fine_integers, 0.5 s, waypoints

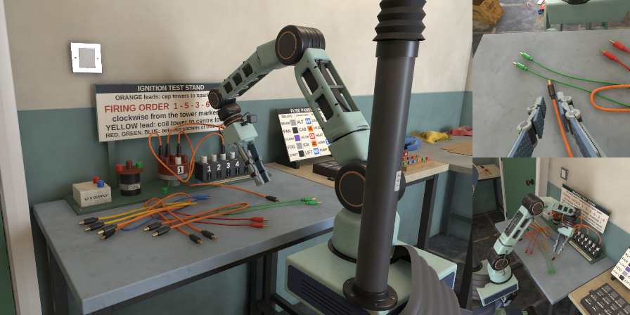R 431 -42 67, -51 -18 -84, -33 95 0, 24. Base. Camera -398 655 387, 79 -57 -23, -58 -81 2
43079,-4230,6666,4238,-25362,1263,2364,0,0,0

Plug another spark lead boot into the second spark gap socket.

40462,-5112,2457,4286,-25355,1267,2363,1,1,0
